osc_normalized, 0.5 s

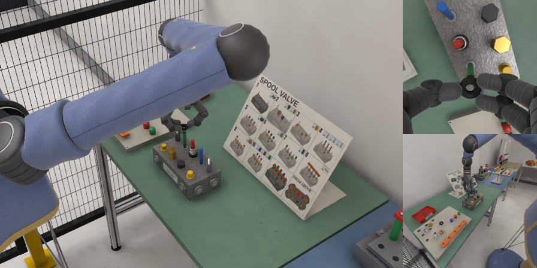R 638 -154 128, 1 1 -100, -85 52 -1, 17, tips 0 -22 159, 15 18 161, -15 18 160. Base. Camera -192 -1191 1174, 51 58 -63, 75 -66 0

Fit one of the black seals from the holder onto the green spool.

[-0.015, -0.044, -0.010, -0.006, 0.010, -0.006, 0.97, 0.000, 0.000, 0.000, 0.000, 0.000, 0.000, 0.000, 0.000, 0.000, 0.000, 0.000, 0.000]
